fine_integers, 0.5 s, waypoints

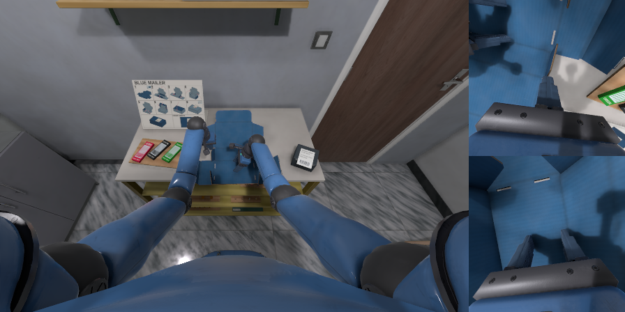R 604 -10 819, -1 43 -91, 100 2 0, 55. L 665 127 910, 25 -14 -96, -2 99 -15, 0. Base. Head 0 55. Camera 99 0 1629, 58 0 -82, 0 -100 0
60405,-986,81947,-19587,-19947,-4375,5545,66517,12744,90992,-505,28869,-2092,0,0,0,0,2,9598

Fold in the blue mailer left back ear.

60396,-972,80969,-19588,-19971,-4295,5596,64517,12743,89492,-563,28911,-2322,0,-8,-2,-1,15,9599
